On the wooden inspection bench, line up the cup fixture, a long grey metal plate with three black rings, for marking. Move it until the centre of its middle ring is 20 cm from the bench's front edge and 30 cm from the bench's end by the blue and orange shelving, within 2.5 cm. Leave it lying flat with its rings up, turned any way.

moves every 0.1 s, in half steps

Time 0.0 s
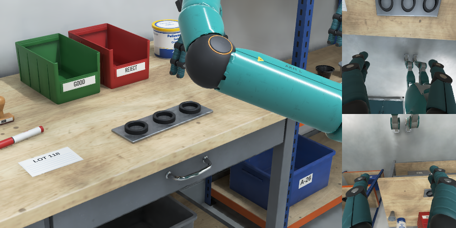C526 R615599575500600500423500436126t500425646i512574647m488574647e666575619 L522609545500600500577500564126t500575645i512426647m488426647e522583478

hold
L489506509499500503500e502494508
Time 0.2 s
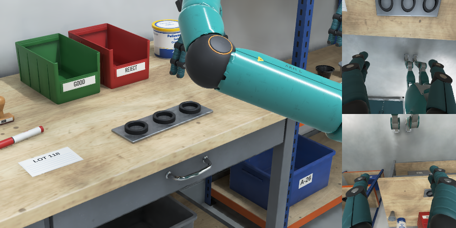C526 R615599575500600500423500436126t500425646i512574647m488574647e666575619 L522609546500600499577501564126t500575645i512426647m488426647e522583479

L470512524497500506500e507484517
L449522540496500509500e510480531
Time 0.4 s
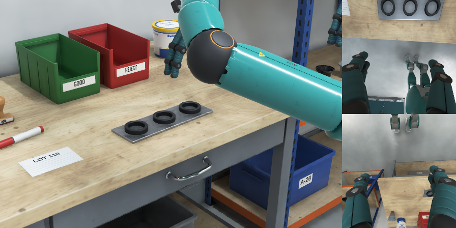C526 R615599575500600500423500436126t500425646i512574647m488574647e666575619 L517611549497600498577504564126t500575645i512426647m488426647e523581480

L435532552495500512500e513482543
L430542555494498515500e511492553
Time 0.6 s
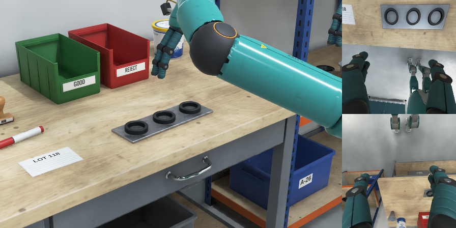C526 R615599575500600500423500436126t500425646i512574647m488574647e666575619 L510615554493600495576508564126t500575645i512426647m488426647e524580485

L432546554495498516500
L435554552495500516500
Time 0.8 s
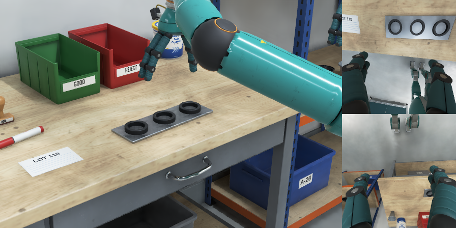C526 R615599575500600500423500436126t500425646i512574647m488574647e666575619 L502620560487599493575514564126t500575645i512426647m488426647e525580492

L438560548495500516500
L445568545495500516500
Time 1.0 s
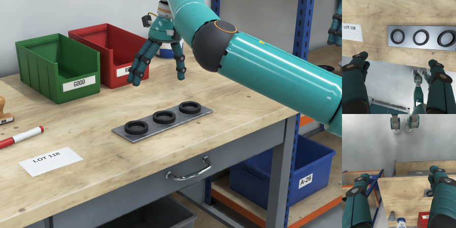C526 R615599575500600500423500436126t500425646i512574647m488574647e666575619 L496627565482598491574520564126t500575645i512426647m488426647e526583498

L450574542494500517500
L461568533494500515500
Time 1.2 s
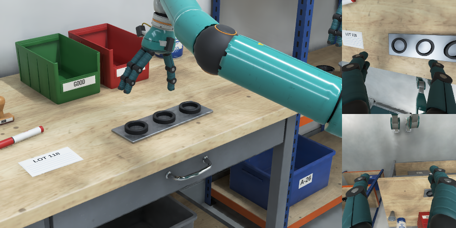C526 R615599575500600500423500436126t500425646i512574647m488574647e666575619 L490635569476596488573526563126t500575645i512426647m488426647e527586504

L474554524497500511500
L485534515
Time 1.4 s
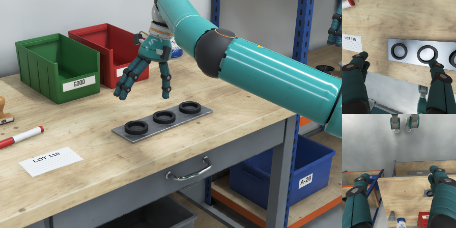C526 R615599575500600500423500436126t500425646i512574647m488574647e666575619 L488640571473595487572529563126t500575645i512426647m488426647e528589508

L494516506499500503500
hold
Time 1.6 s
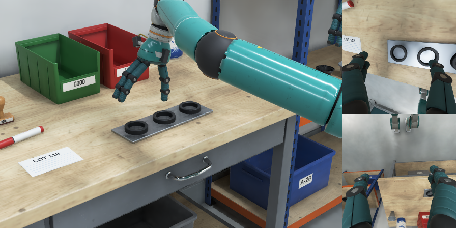C526 R615599575500600500423500436126t500425646i512574647m488574647e666575619 L488641572473595487572529563126t500575645i512426647m488426647e528590509

hold
L502504499
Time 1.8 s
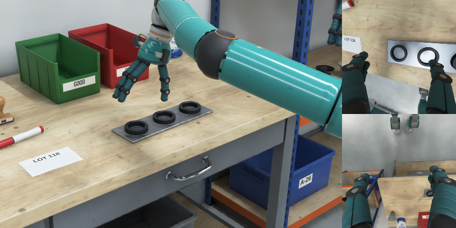C526 R615599575500600500423500436126t500425646i512574647m488574647e666575619 L488641572472595487572529563126t500575645i512426647m488426647e528590509

L503530496
L502556495
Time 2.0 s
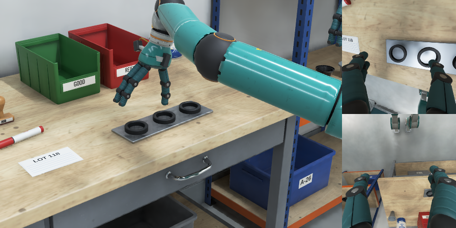C526 R615599575500600500423500436126t500425646i512574647m488574647e666575619 L488645571472595487572530563126t500575645i512426647m488426647e528592508

L501556497
L501540502
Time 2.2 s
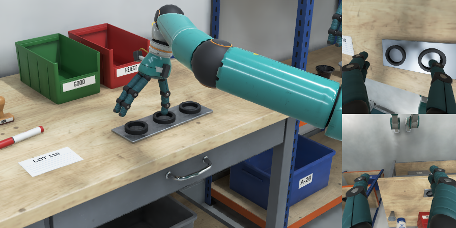C526 R615599575500600500423500436126t500425646i512574647m488574647e666575619 L488651571473595487572529563126t500575645i512426647m488426647e526594507

L507522508
L511508515
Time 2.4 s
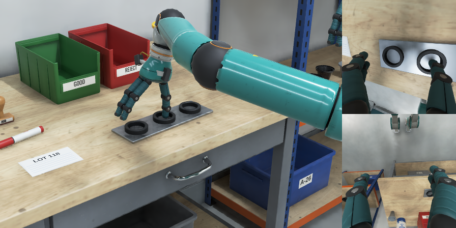C526 R615599575500600500423500436126t500425646i512574647m488574647e666575619 L489653572473595487572529563126t500575645i512426647m488426647e526596508

L515500523504500503500
L523500533505500504500
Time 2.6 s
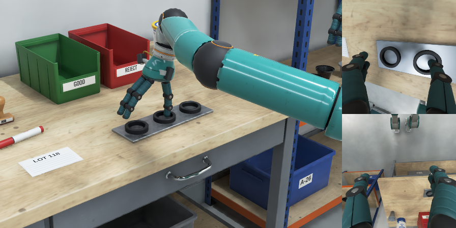C526 R615599575500600500423500436126t500425646i512574647m488574647e666575619 L490653574471595488571529564126t500573646i512426647m488426647e527596509

L535500547507500505500
L545500560509500509500
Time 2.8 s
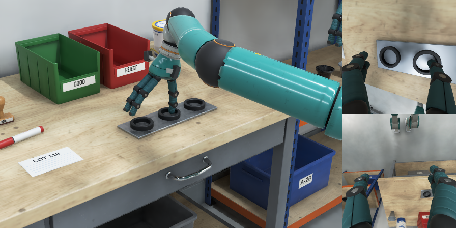C526 R615599575500600500423500436126t500425646i512574647m488574647e666575619 L494653580469595491571529564126t500573646i512426647m488426647e528596512

L551500568512500509500t500503499
L554500573512500509500
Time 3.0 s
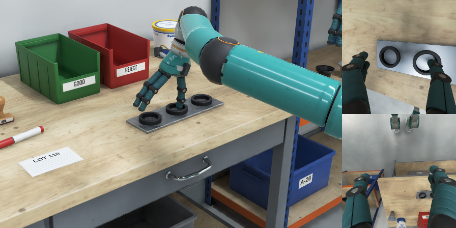C526 R615599575500600500423500436126t500425646i512574647m488574647e666575619 L500653588466594495569529566126t500573646i512426647m488426647e531596516

L556500576512500509500t500504498
L555500579513500511500
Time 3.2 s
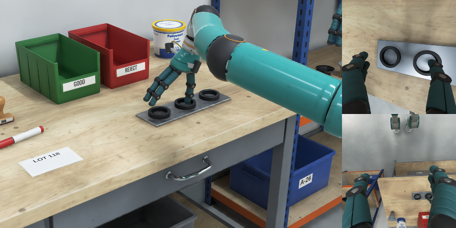C526 R615599575500600500423500436126t500425646i512574647m488574647e666575619 L506653597462592499568529567126t500574646i512426647m488426647e534596521

L556500576513500511500
L555500575512500509500t500503499
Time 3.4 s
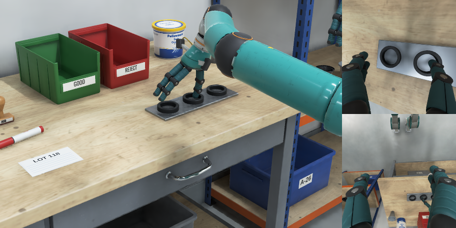C526 R615599575500600500423500436126t500425646i512574647m488574647e666575619 L512653605458591503567529568126t500575645i512426647m488426647e539597527

L548502565511500508500t500503499
L539502554511500508500
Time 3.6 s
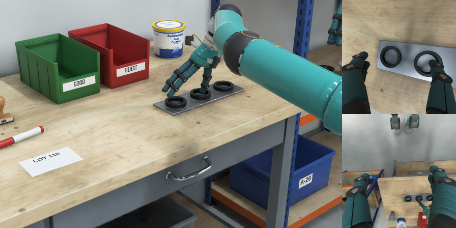C526 R615599575500600500423500436126t500425646i512574647m488574647e666575619 L517653612456589506566528570126t500576645i512426647m488426647e544598533

L526500538507500505500
L519500526505500504500
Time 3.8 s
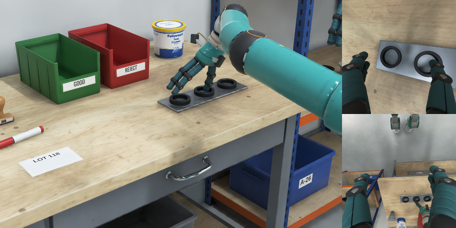C526 R615599575500600500423500436126t500425646i512574647m488574647e666575619 L520653616454588508566527570126t500576645i512426647m488426647e548599536

L511500515
hold
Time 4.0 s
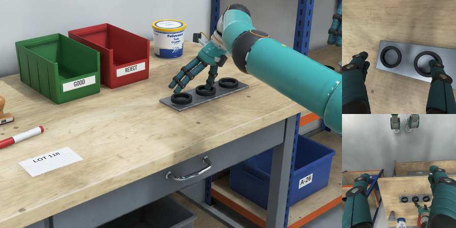C526 R615599575500600500423500436126t500425646i512574647m488574647e666575619 L520653617453588509565528571126t500576645i512426647m488426647e549599537

hold
Lt500501499
L499498498
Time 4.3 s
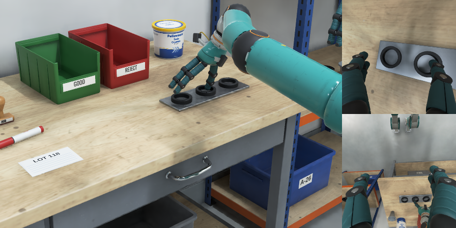C526 R615599575500600500423500436126t500425646i512574647m488574647e666575619 L520653617453588509565527571126t500576645i512426647m488426647e549599537

L497480495
L494456490t500500501
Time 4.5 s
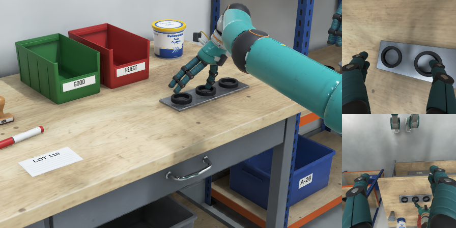C526 R615599575500600500423500436126t500425646i512574647m488574647e666575619 L520652617453588509565527570126t500577644i512426647m488426647e549598537

L498428485t500499501
L506410478
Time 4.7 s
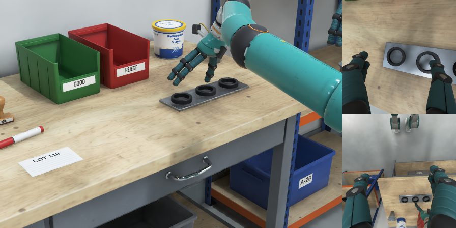C526 R615599575500600500423500436126t500425646i512574647m488574647e666575619 L520644615453588509565527571126t500576645i512426647m488426647e548594535

L515410464
L519418453
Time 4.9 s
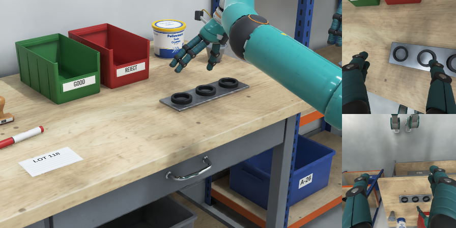C526 R615599575500600500423500436126t500425646i512574647m488574647e666575619 L521634612453588510565527571126t500576645i512426647m488426647e546588532

L520440450
L518460458499500498500e481466462
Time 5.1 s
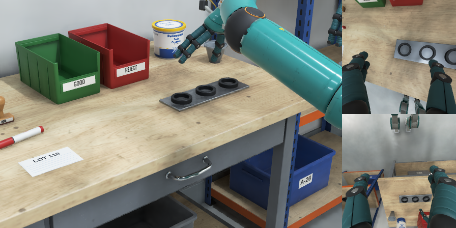C526 R615599575500600500423500436126t500425646i512574647m488574647e666575619 L524626606453588510565527571126t500576645i512426647m488426647e543583527

L510482476
L502494492
